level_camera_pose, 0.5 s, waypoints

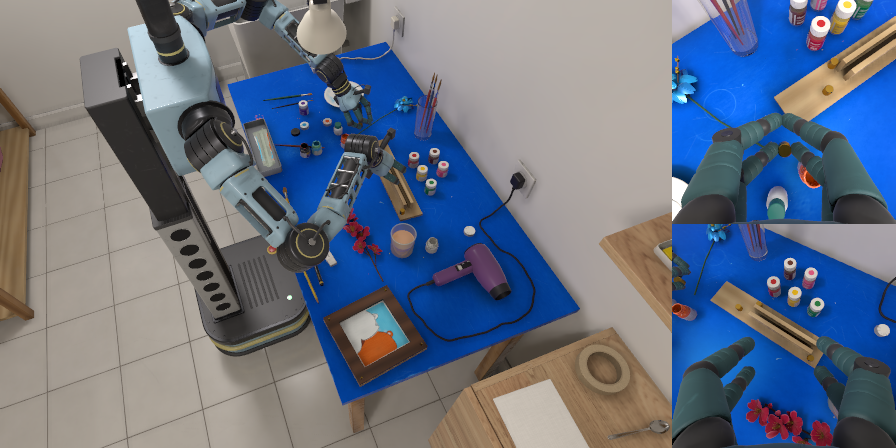R 100 1008 868, 34 84 42, 77 0 -64, 64, tips 19 -38 131, 19 42 131, -19 42 131, -19 -41 131. L 45 1094 1155, 49 86 -16, -32 1 -95, 0, tips 18 4 130, 19 -9 130, -19 -13 131, -19 15 131. Base. Camera 1185, -4 83 56, 100 5 0
R525752467534584542577500436064t500500500i500500500m500500500r500500500 L511773539549586484468501405000t500500500i500500500m500500500r500500500 B500500500

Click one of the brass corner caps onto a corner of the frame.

R529759481531585542580500440031t500516500i500483500m500480500r500516500 L488763555555583492486500401000t500497499i500503499m500504499r500496499
